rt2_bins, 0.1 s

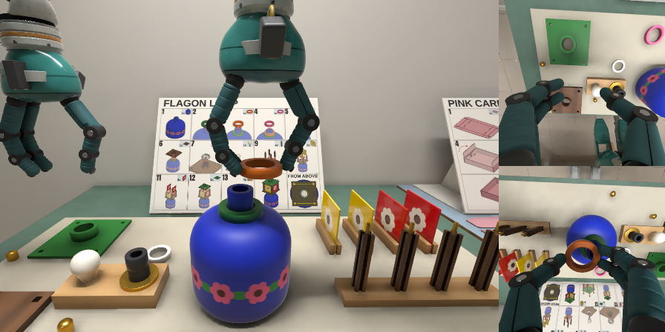R 474 -14 204, -1 0 -100, -10 100 0, 45, tips 0 -32 145, 12 31 146, -12 30 146. L 532 271 182, 0 0 -100, 0 -100 0, 53, tips 0 36 146, 12 -35 146, -12 -35 146. Base. Head 0 17. Camera 199 0 280, 96 0 -30, 0 -100 0

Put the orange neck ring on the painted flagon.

0 129 132 124 128 128 128 194 128 128 128 128 128 128 128 128 128 128 128 128 128 128 128 147 128 128 128 128 128 128 128 128 128 128 128 128 128 128
